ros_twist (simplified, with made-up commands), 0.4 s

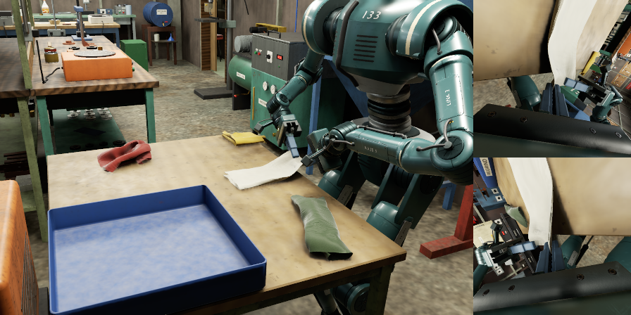R 212 -103 36, 12 82 -56, -16 -54 -82, 3. L 216 -18 48, -5 -78 -63, 11 -63 77, 3. Base. Camera 873 958 518, -37 -85 -37, -92 40 2

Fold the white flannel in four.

right_twist: {linear: {x: 0.044, y: 0.004, z: 0.047}, angular: {x: -0.22, y: 0.51, z: -0.29}}
right_gripper: {position: 0.004}
left_twist: {linear: {x: 0.043, y: 0.004, z: 0.034}, angular: {x: 0.18, y: 0.41, z: 0.46}}
left_gripper: {position: 0.003}
cmd_vel: {linear: {x: 0.000, y: 0.000}, angular: {z: 0.000}}
